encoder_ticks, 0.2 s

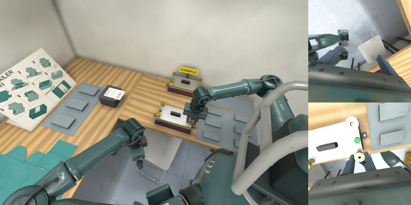R joints 94 37 -96 115 -88 85 -61, 389 -109 955, 0 0 -100, -65 -76 0, 29. L joints 117 62 -112 135 -79 83 -26, 320 221 998, 0 0 -100, 100 -10 0, 110. Torso joints 395. Base. Camera 66 263 1654, 58 -26 -77, -39 -92 2
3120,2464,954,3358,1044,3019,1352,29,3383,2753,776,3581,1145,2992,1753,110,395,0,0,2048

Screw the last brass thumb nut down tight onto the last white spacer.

3113,2461,949,3357,1035,3013,1354,23,3383,2753,776,3581,1145,2992,1753,110,395,0,0,2048
